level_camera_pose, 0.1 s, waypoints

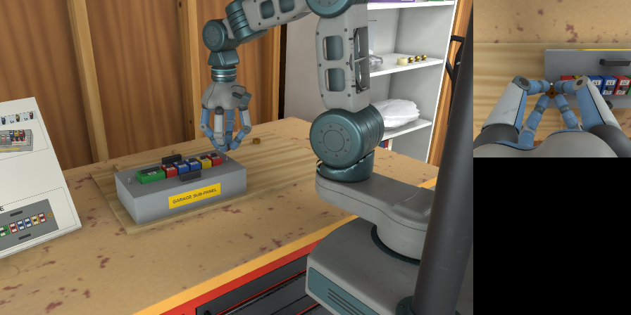R -33 356 937, 0 100 0, -97 0 24, 19, tips 0 -19 157, 18 0 157, 0 19 157, -20 0 157. Base. Camera 476, -1 39 92, 100 1 0
R492589484500600500403500524019t500500500i500500500m500500500r500500500 B500500500

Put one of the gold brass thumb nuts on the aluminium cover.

R492589485500600500403500524004t500508496i486500493m500485492r514500493
